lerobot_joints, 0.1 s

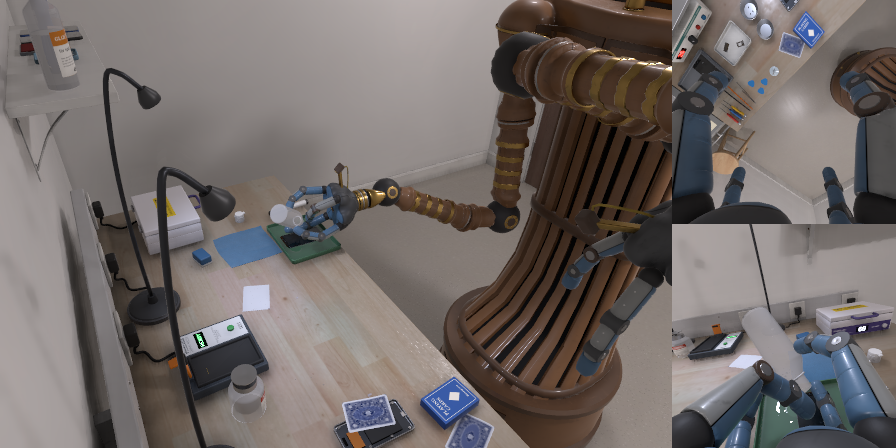R joints 72 -12 -59 121 20 -30 116, 753 -294 855, 100 -6 -4, -6 -59 -81, 21, tips 0 34 122, 32 0 177, 0 75 179, -30 0 176. L joints -23 109 80 96 -110 -98 14, 623 500 1108, 0 0 -100, 0 -100 0, 195, tips 0 110 179, 110 0 179, 0 -110 179, -110 0 179. Torso joints 198. Camera 1175 676 1552, -41 -72 -56, -87 49 1
{"right_j1.pos": 71.8, "right_j2.pos": -11.6, "right_j3.pos": -58.8, "right_j4.pos": 121.0, "right_j5.pos": 19.7, "right_j6.pos": -30.2, "right_j7.pos": 116.2, "right_grip.pos": 11, "right_thumb_x.pos": 0.0, "right_thumb_y.pos": 34.0, "right_thumb_z.pos": 122.0, "right_index_x.pos": 31.8, "right_index_y.pos": 0.3, "right_index_z.pos": 176.5, "right_middle_x.pos": 0.0, "right_middle_y.pos": 74.8, "right_middle_z.pos": 178.7, "right_ring_x.pos": -30.3, "right_ring_y.pos": -0.1, "right_ring_z.pos": 176.0, "left_j1.pos": -23.1, "left_j2.pos": 108.6, "left_j3.pos": 79.8, "left_j4.pos": 96.3, "left_j5.pos": -109.7, "left_j6.pos": -97.5, "left_j7.pos": 13.7, "left_grip.pos": 100, "left_thumb_x.pos": 0.0, "left_thumb_y.pos": 109.8, "left_thumb_z.pos": 178.8, "left_index_x.pos": 109.8, "left_index_y.pos": 0.0, "left_index_z.pos": 178.8, "left_middle_x.pos": 0.0, "left_middle_y.pos": -109.8, "left_middle_z.pos": 178.8, "left_ring_x.pos": -109.8, "left_ring_y.pos": 0.0, "left_ring_z.pos": 178.8, "t1.pos": 198.2}

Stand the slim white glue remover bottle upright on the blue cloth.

{"right_j1.pos": 71.8, "right_j2.pos": -11.6, "right_j3.pos": -58.9, "right_j4.pos": 121.0, "right_j5.pos": 19.7, "right_j6.pos": -30.2, "right_j7.pos": 116.2, "right_grip.pos": 11, "right_thumb_x.pos": 0.0, "right_thumb_y.pos": 33.9, "right_thumb_z.pos": 121.5, "right_index_x.pos": 16.2, "right_index_y.pos": 0.2, "right_index_z.pos": 169.5, "right_middle_x.pos": 0.0, "right_middle_y.pos": 74.9, "right_middle_z.pos": 178.6, "right_ring_x.pos": -15.2, "right_ring_y.pos": -0.2, "right_ring_z.pos": 169.0, "left_j1.pos": -23.1, "left_j2.pos": 108.6, "left_j3.pos": 79.8, "left_j4.pos": 96.3, "left_j5.pos": -109.7, "left_j6.pos": -97.5, "left_j7.pos": 13.7, "left_grip.pos": 100, "left_thumb_x.pos": 0.0, "left_thumb_y.pos": 109.8, "left_thumb_z.pos": 178.8, "left_index_x.pos": 109.8, "left_index_y.pos": 0.0, "left_index_z.pos": 178.8, "left_middle_x.pos": 0.0, "left_middle_y.pos": -109.8, "left_middle_z.pos": 178.8, "left_ring_x.pos": -109.8, "left_ring_y.pos": 0.0, "left_ring_z.pos": 178.8, "t1.pos": 198.2}
